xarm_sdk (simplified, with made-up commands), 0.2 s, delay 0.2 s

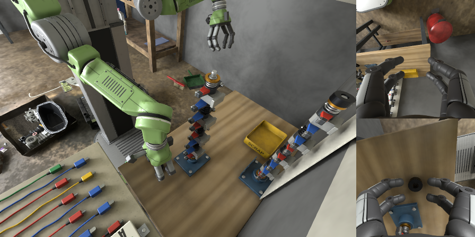R 494 -108 744, 0 0 -100, -98 18 0, 43, tips 19 -29 131, 18 30 131, -18 29 131, -18 -30 131. L 293 438 940, 44 -10 -89, 21 98 0, 50, tips 19 33 147, 18 -33 147, -18 -33 147, -18 33 147. Base. Camera 708 -250 1285, -46 48 -75, 68 74 5
right.set_servo_cartesian([494.2, -107.8, 744.4, 179.9, 0.1, -100.6])
right.set_gripper_position(290)
right.move_thumb(18.8, -29.2, 130.7)
right.move_index(18.4, 29.8, 131.0)
right.move_middle(-18.4, 29.4, 130.7)
right.move_ring(-18.4, -29.8, 130.8)
left.set_servo_cartesian([293.0, 438.1, 939.5, -179.7, 26.6, 167.9])
left.set_gripper_position(336)
left.move_thumb(18.9, 33.0, 146.9)
left.move_index(18.4, -32.8, 146.6)
left.move_middle(-18.4, -32.9, 146.7)
left.move_ring(-18.4, 32.7, 146.8)
base.move(0.0, 0.0, 0.0)

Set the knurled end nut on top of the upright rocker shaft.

right.set_servo_cartesian([494.8, -106.0, 735.6, 179.9, 0.1, -100.7])
right.set_gripper_position(142)
right.move_thumb(18.8, -16.7, 130.7)
right.move_index(18.4, 17.4, 131.0)
right.move_middle(-18.4, 17.0, 130.7)
right.move_ring(-18.4, -17.5, 130.8)
left.set_servo_cartesian([293.2, 438.1, 939.5, -179.8, 26.7, 167.9])
left.set_gripper_position(335)
left.move_thumb(18.9, 33.1, 146.9)
left.move_index(18.4, -32.6, 146.7)
left.move_middle(-18.4, -33.1, 147.0)
left.move_ring(-18.4, 32.9, 146.9)
base.move(0.1, 0.0, 0.0)
